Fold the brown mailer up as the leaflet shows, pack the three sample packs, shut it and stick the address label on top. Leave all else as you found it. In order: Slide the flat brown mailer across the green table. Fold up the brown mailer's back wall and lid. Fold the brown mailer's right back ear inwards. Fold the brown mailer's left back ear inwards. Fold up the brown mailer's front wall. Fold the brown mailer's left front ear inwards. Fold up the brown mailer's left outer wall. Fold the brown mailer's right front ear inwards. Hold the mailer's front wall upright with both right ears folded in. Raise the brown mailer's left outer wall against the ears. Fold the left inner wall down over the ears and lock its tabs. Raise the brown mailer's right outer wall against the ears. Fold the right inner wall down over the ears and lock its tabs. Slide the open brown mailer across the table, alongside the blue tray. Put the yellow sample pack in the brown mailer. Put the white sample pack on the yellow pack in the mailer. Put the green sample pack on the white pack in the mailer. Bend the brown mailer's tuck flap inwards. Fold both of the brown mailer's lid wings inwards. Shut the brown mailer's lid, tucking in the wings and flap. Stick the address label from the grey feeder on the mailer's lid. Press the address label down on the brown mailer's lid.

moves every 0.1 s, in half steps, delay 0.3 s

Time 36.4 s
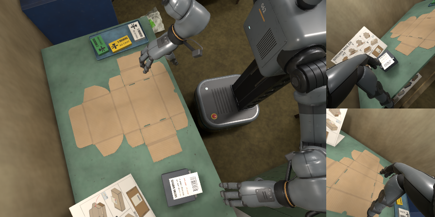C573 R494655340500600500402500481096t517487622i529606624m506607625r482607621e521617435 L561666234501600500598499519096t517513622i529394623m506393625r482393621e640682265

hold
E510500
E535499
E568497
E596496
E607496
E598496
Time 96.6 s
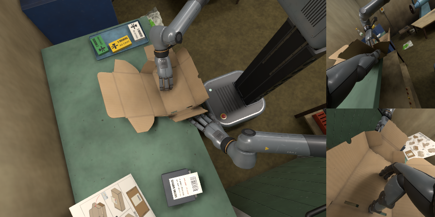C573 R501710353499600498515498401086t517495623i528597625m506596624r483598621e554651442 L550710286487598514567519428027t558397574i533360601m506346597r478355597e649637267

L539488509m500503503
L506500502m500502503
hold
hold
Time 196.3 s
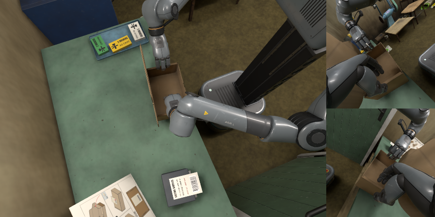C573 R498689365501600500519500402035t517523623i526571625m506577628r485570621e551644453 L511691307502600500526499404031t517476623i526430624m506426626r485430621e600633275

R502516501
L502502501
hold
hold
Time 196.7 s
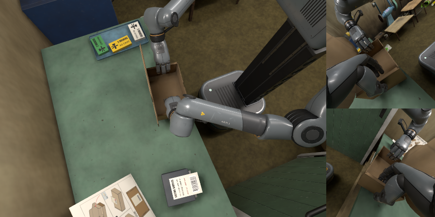C573 R498698364500600500518500402031t517523623i526570625m506571625r485570621e552646451 L511700307502600500526499404030t517476623i526430624m506430624r485430621e599635278

hold
L500500500
R502498501 L502496501
hold
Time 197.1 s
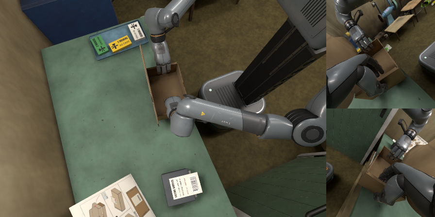C573 R498698364500600500518500402031t517523623i526570625m506570625r485570621e552646451 L511700307502600500526499404030t517476623i526430624m506430624r485430621e599635278

hold
hold
Rt500502500i500497500m500497500r500497500 Lt500499500i500501500m500502500r500503500
Rt500504500i499494500m500495500r501494500 Lt500496500i500504500m500505500r500505500
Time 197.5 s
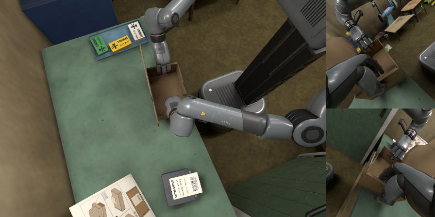C573 R498698364500600500518500402031t517523623i526570625m506570625r485570621e552646452 L511699307502600499526499404030t517476623i526430624m506430624r485430621e599635277

Rm500495500 Lr500505500
Rt500504500i499494500m500495500r501494500 Lt500502500i500504500m500505500r500505500
Rt500503501i499494500m500495500r501494500 Li500504500m500505500r500505500
Rt500503501i499494500m500495500r500497500 Li500504500m500505500r500505500
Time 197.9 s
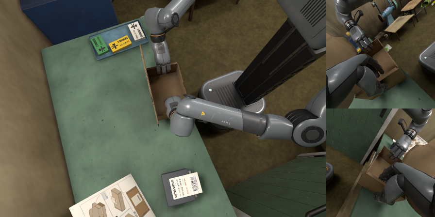C573 R498698364500600500518500402026t517525623i525567625m506568625r486567621e552646452 L511700307502600499526499404027t517476623i525432624m506432624r486432621e599635277

Rt500504500i499494500m500494500r500500499 Li500504500m500505500r500505500
Rt500506500i499494500m500494500 Li500504500m500505500r500505500
Rt500507500i499493500m500494500 Li500504500m500505500r500505500
Ri500496499m500494499 Li500504500m500505500r500505500
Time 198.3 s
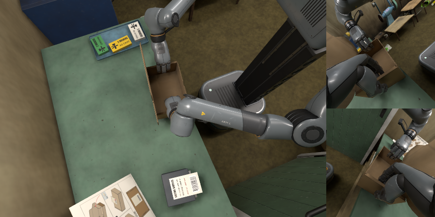C573 R498698364500600500518500402015t517529624i525560625m506561625r486561622e552646452 L511699307502600500526499404023t517477623i525437624m506438625r486438621e599635277

Rt501506498i500495498m500498499 Li500504500m500500499r500500499
R499502502t501512495i499492496m500497497r500499500 Li500504500m500499499
Rt502517494i499489496m500495497 L501502498i500504500
Rt502516494 Lt500497500i500501500
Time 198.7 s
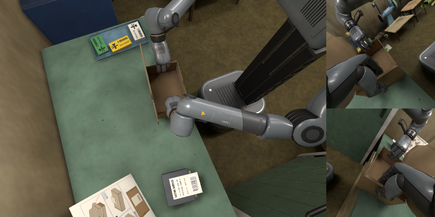C573 R498698364500600499518500402007t517533625i524555626m506556626r486562621e552646452 L511699308501600500526499404019t517477623i525442624m506443625r487443622e599635277

Rt502515495i499490496r500499500 Lt500493500i500502499m500502500
Lt501488498i500505497m500503499
Rr500499500 Lt501485496i499508496m500505498r500501500
hold
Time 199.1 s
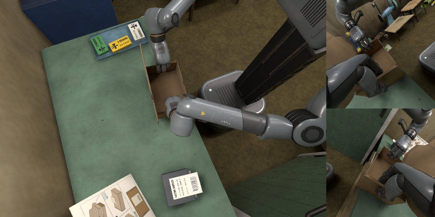C573 R498698364500600500518500402005t517534623i524555625m506557625r486561621e552646452 L511700308502600500526499404017t517477623i524444625m506442624r486442620e599635278

Lt501490498i499508498m500505499
Lt501491498r500501500
Li499509498
Lt501490497i499510497m500506498
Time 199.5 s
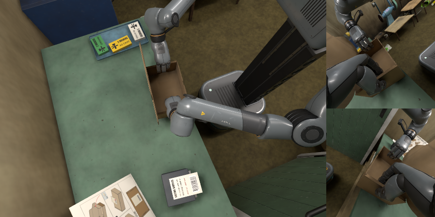C573 R498698364500600499518500402005t517535623i524555625m506557625r486560621e552646452 L511700307502600500526499404006t517467622i524445624m506444624r487443620e599636278

Lr500501500
Lt501489497
hold
R497500501 L499500497
R478498500500494500500 L489498500498494499500
R457496500500490500500 L476496501498490499500e483490504
R444496500500488500500 L469498503500488500500
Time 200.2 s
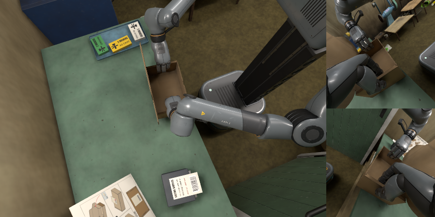C573 R498698364500600499518500402005t517535623i524555625m506557625r486560621e552646452 L511700308502600500526499404005t517467622i524446625m506445625r487444621e599636278

R442498499500488500500 L469500503500486500500
R444498500500488500500 L470500505500488500500
R451498500500488500500 L473498504500488500500
R470498499 L482500502
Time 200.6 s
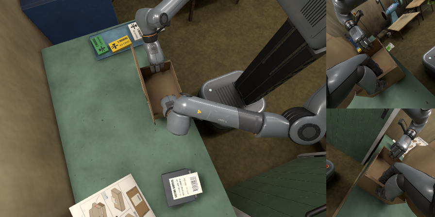C573 R489698364500600499525499403005t517535623i524555625m506557625r486560621e547644447 L506699308502600500533499406005t517467623i524446625m506445625r487444621e596634279

R489498500
hold
hold
B504500500
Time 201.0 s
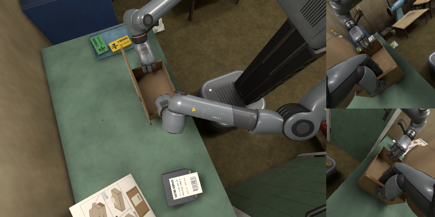C573 R481698364500600499531499405005t517535623i524555625m506557625r486560621e541639439 L501699309502600500539499408005t517468623i524447625m506446625r487444621e593634282

B515500500
B529500500
B541500501
B548500501
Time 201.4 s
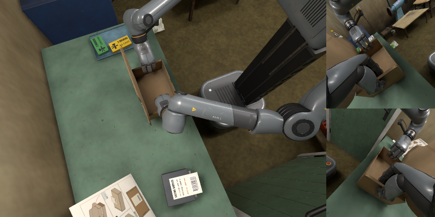C573 R481697363500600499531499405005t517535623i524555625m506557625r486560621e540639438 L501699309502600500539499408005t517468623i524447625m506446625r487444621e592634281

B549500501
R500498500502498501500 B543500501
B532500501
B516500501
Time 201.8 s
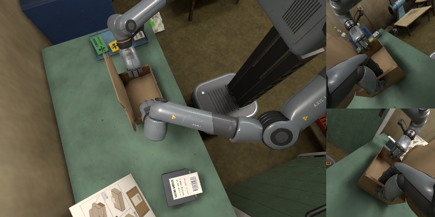C573 R463698357500600499531499405005t517535623i524555625m506557625r486560621e525639433 L483699302502600500539499408005t517468623i524447625m506446625r487444621e578634276

hold
hold
hold
hold
